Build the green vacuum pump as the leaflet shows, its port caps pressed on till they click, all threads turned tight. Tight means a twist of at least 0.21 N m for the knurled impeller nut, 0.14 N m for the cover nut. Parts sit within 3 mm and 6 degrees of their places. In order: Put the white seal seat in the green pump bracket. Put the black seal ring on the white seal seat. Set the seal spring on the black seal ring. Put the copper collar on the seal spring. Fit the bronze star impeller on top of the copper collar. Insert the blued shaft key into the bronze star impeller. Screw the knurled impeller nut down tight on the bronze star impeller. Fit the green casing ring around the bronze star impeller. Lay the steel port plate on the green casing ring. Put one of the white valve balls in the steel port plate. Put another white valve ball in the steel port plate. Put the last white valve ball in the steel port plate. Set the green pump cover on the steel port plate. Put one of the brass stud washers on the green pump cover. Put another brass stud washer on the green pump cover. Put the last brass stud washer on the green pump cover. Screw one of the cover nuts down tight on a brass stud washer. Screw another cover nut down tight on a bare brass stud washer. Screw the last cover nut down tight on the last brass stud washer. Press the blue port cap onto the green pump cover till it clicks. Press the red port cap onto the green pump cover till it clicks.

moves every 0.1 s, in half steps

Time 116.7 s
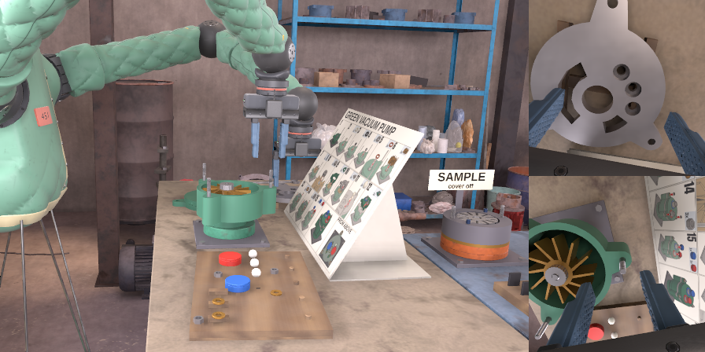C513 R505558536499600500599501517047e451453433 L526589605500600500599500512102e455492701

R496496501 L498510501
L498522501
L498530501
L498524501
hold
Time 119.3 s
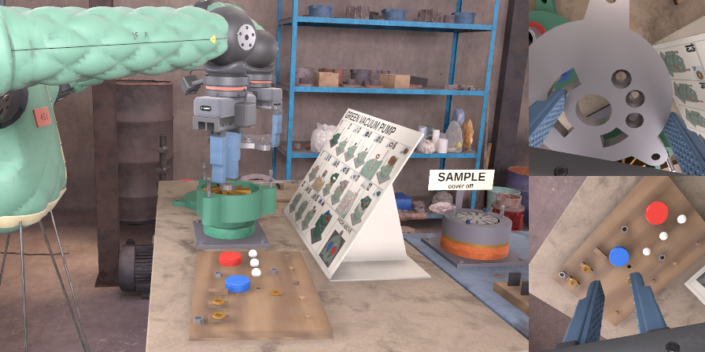C513 R487553458500600501544499590028e393511374 L497556571500600500581500441098e456476689

R491494469498488501500 L454490413500550500500e542506423
R495496489 L463492415501550502500e543510419
L471490413501550502500e543512413
L474490410502550499500e542514409
L476490403502552499500e541514403
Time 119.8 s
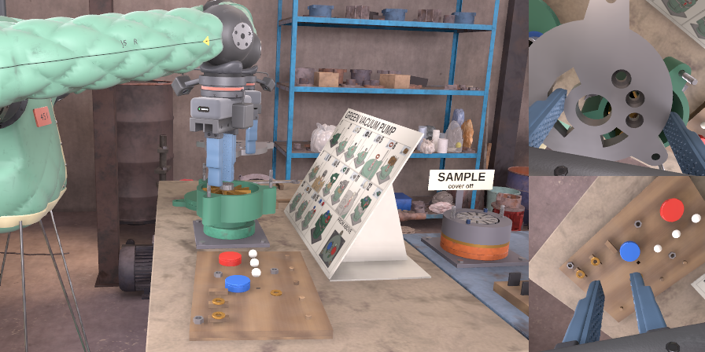C513 R487553454500600500539500592028e391515373 L488556548500600499546499411098e466477670

L479490406502548499500e536516402
L481494420500542500500e530520416
L485498442500536500500e524520433
R497494505 L490508465500522500500e519520451
L494516481e515518465
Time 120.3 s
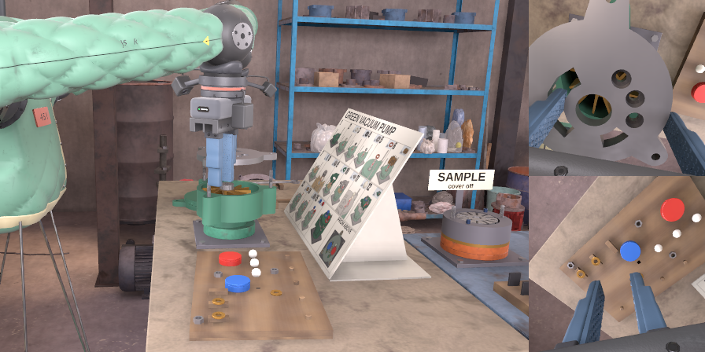C513 R487553454500600500540500592028e391515373 L485558528500600499512499401098e473481653

L498510494e509514474
L498498501e505508482
Le502502487
hold
L497488503504500499500
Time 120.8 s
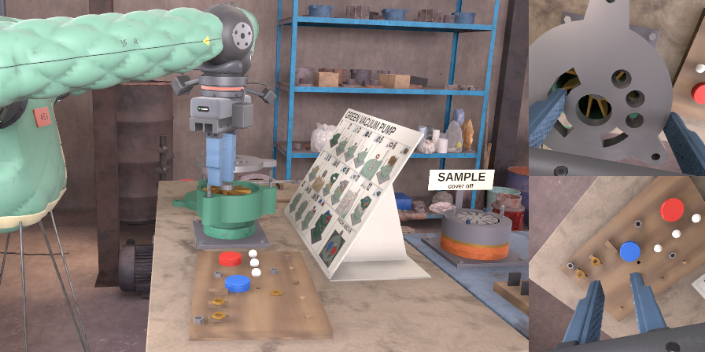C513 R487553454500600500540500592028e391515373 L485561527500600499513499401098e473482652

L499494502
L499498502
L499502502
L499502502
L499500502
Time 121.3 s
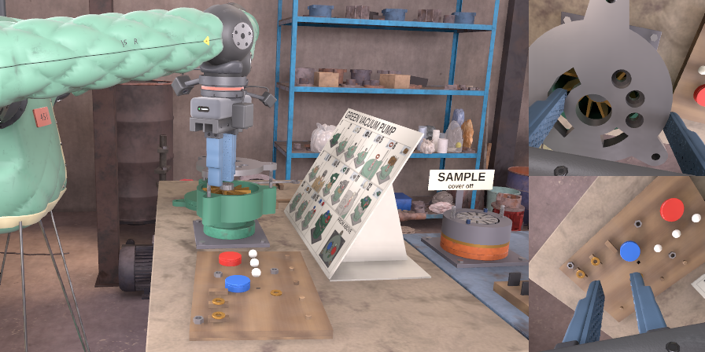C513 R487553454500600500540500592028e391515373 L485563527500600500513500401098e474483651

L497500503
L497500503
L499502502
L497502503
L497502503
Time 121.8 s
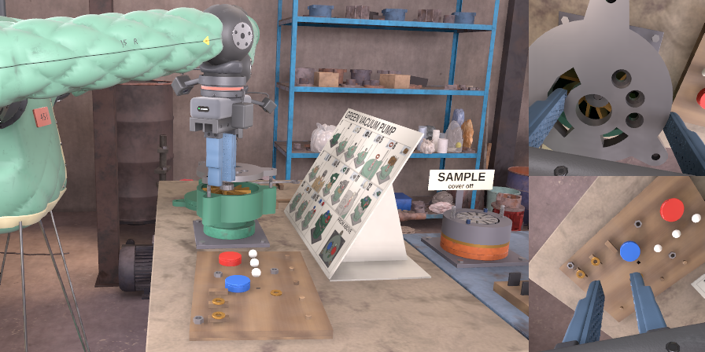C513 R487553454500600500540500592028e391515373 L485566527500600500513500401098e474485651

L496502501
L498502501
L499502502
L497502503
L497502503
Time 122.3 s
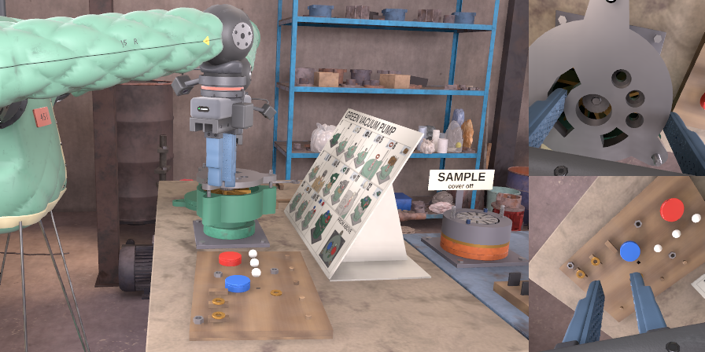C513 R487553454500600500540500592028e391515373 L485569527500600500513500401098e475486651

L499500502
L499502502
L499506502
L496508501
L497502503
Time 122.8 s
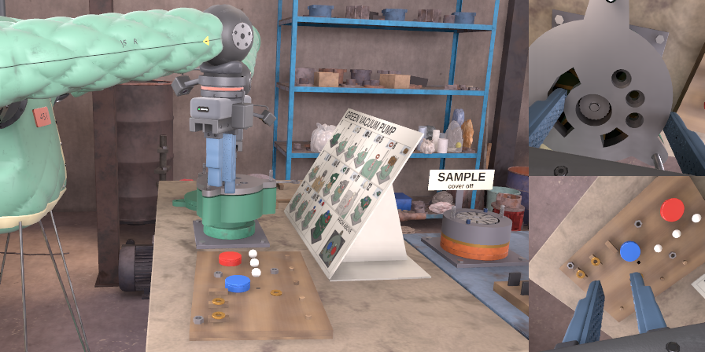C513 R487553454500600500540500592028e391515373 L485573527500600500512500401098e475488650

hold
hold
hold
hold
L498500501500500500510
L498498501500500500505
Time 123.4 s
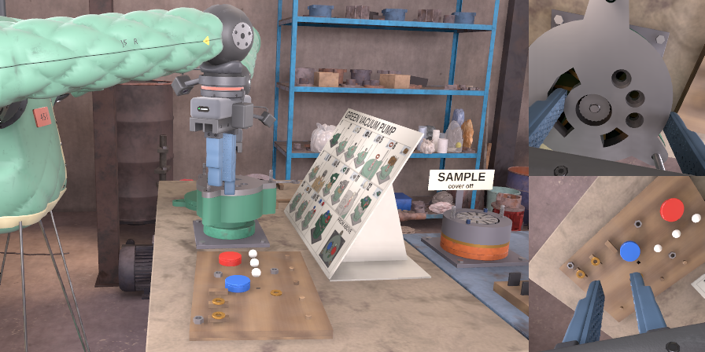C513 R487553454500600500540500592028e391515373 L485573527500600500512500401098e475488650

hold
L499500502
hold
hold
R503508512500494500500 L497482503
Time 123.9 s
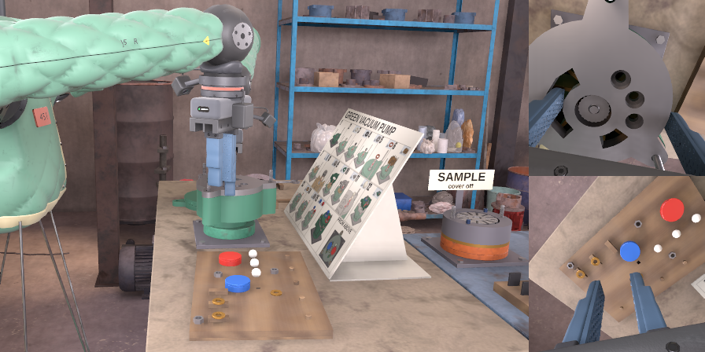C513 R487553454500600500540500592028e391515373 L485573527500600500512500401103e476489650

R510530528500484500500 L496454501
R520554548498474501500 L498430509
R528570563499466498500 L498424521
R532578568499462498500 L496438545500498500507e484476538
R533582570499462498500e587436542 L495458568e479482558
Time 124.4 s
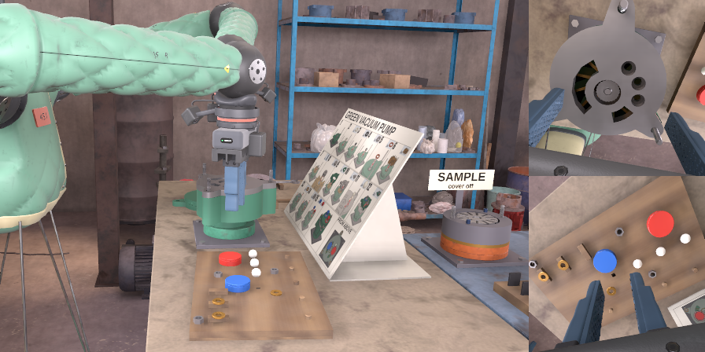C513 R493567465500600500517500598028e403501378 L485559531500600500513500401103e472482656

R533582570500462500500 L494476589500498500500e477494578
R530580566502462499500 L492486602e472504591
R526572555501468498500 L492488610500498500500e466506599
R515558537501480498500 L493490612e462510600
R506536519 L492490609500498500500e461514595
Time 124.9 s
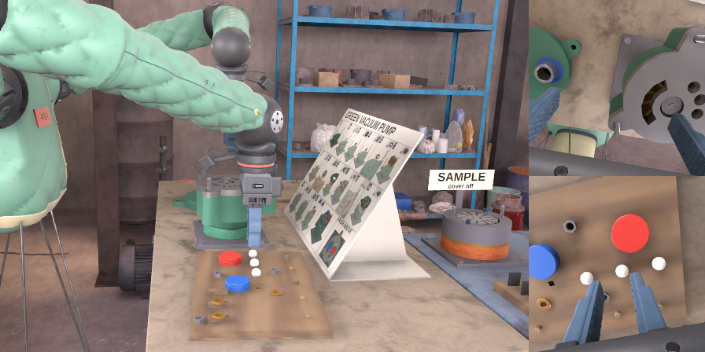C513 R500587480500600500489500599028e422491388 L483556557501600499514499401110e463480680

R500516506 L492490610e455514596
R498500501500498500500 L492490610501498502500e450514594
L493490612
R499496502500500500500 L493492612502498499500
L494490610502498499500
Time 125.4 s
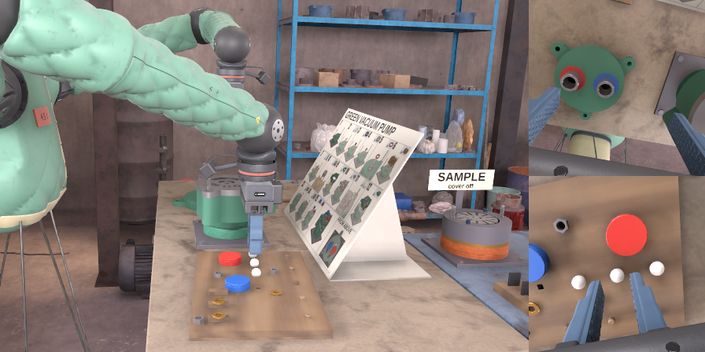C513 R500590481500600500488500599028e424491389 L482554585500600500516499401110e448483706

L492490610e435518583
L494490608500498500500e433520578
L493492598e438520568
L494494574500498500500e454518549
L496496545
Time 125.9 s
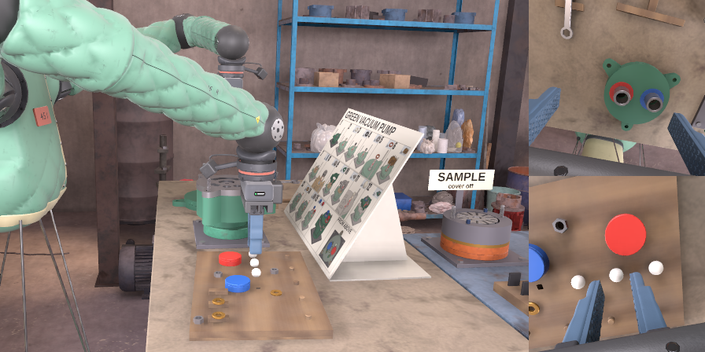C513 R500589481500600500488500599028e423491389 L480552610500600499517499401110e430487725

L497496520
hold
hold
hold
hold
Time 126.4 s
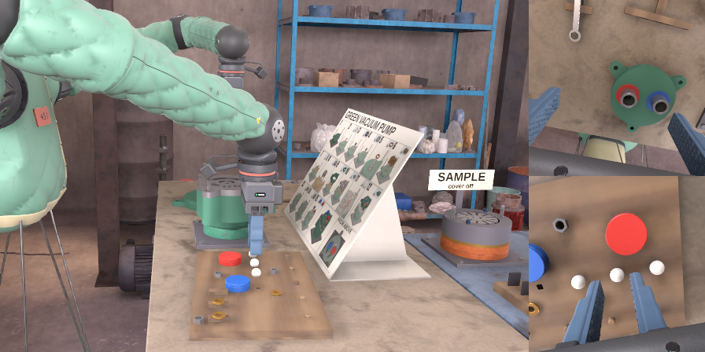C513 R500590481500600500488500599028e424491389 L480552612500600500517500402110e428487727

hold
L499500502
hold
hold
hold
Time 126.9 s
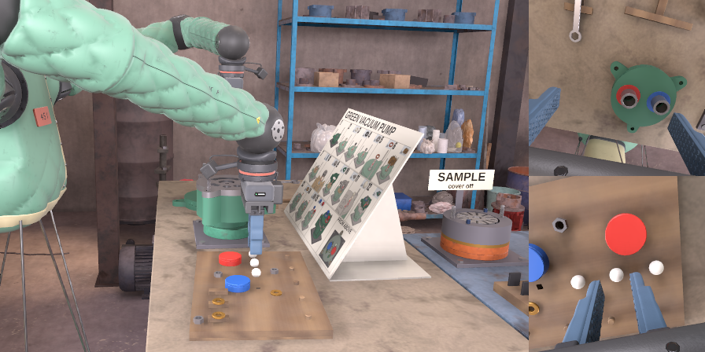C513 R500590481500600500488500599028e424491389 L480552612500600500517500402110e428487727

R498510501
R496522501
R496528501
R498524501
R498514501
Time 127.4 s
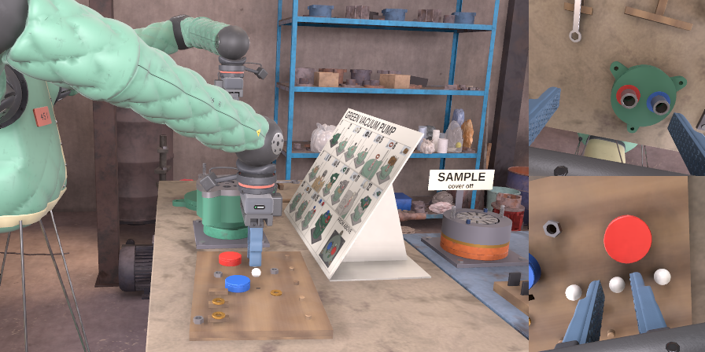C513 R500596481500600500488500599028e425492390 L480552612500600500517500402110e428487727

R498504501500500500483
hold
hold
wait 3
R498496501500500500495
hold
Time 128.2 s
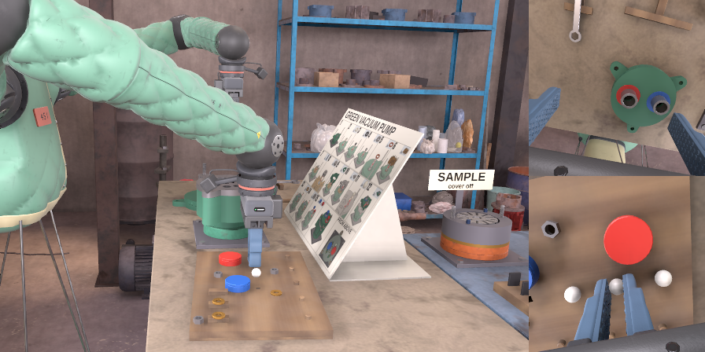C513 R500596480500600500488500599014e426492390 L480552612500600500517500402110e428487727

R497492503
R497468503
R497440503
R496412507e490480501
R491400519500498500500e493474506
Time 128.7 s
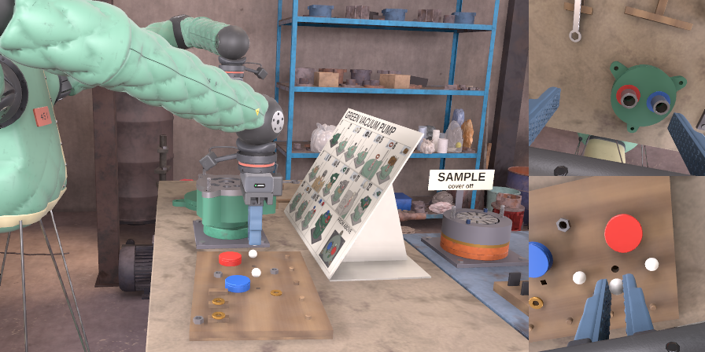C513 R500583481500600500488500599014e422490389 L480552612500600500517500402110e428487727

R487396533500494500500e502464514
R482402547498490501500e512454521
R477410559498488501500
R474422568500488500500
R469436582500484500500
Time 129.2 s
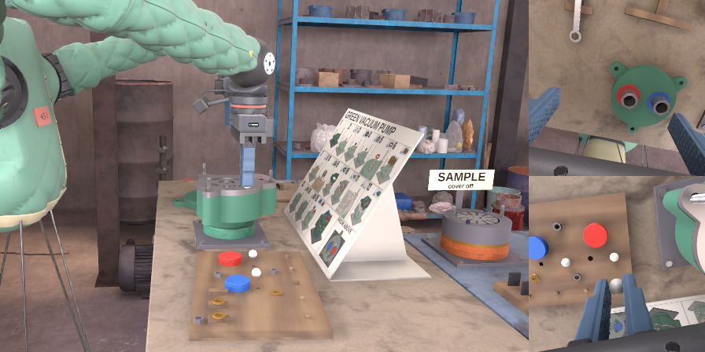C513 R495561495500600500479500598014e423479393 L480553612500600500517500402110e428487727

R464454592500480500500e548446553
R462474600500478500500e559452560
R464492598502480499500
R467506587502482499500
R474516568502486499500
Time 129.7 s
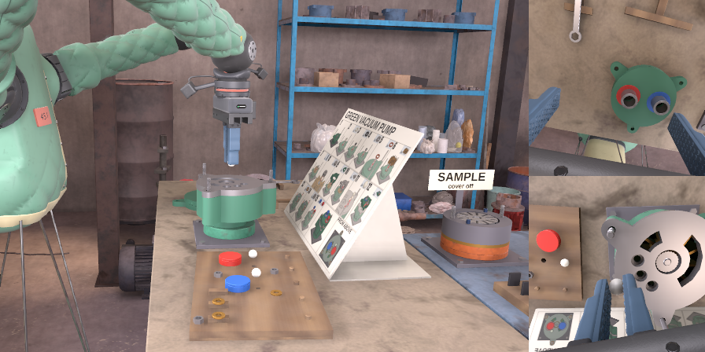C513 R486558518501600500462501593014e434466407 L481553612500600500517500402110e429487727

R482536545500490500500
R488552524e546512528
R494554508
R496546501
R498526501
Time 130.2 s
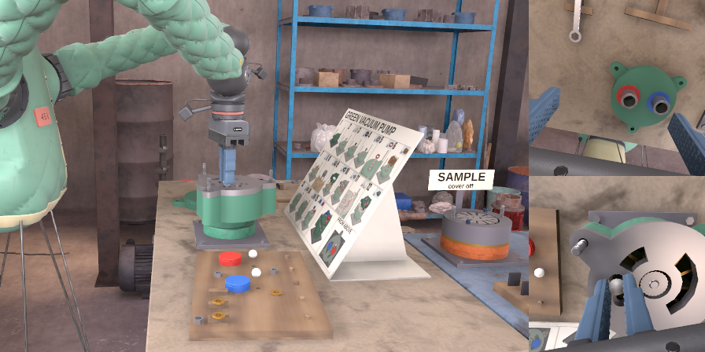C513 R484570523500600500459501591014e442467413 L481552612500600500517500402110e428487727

R498508501
hold
hold
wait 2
R500498500
R499498498
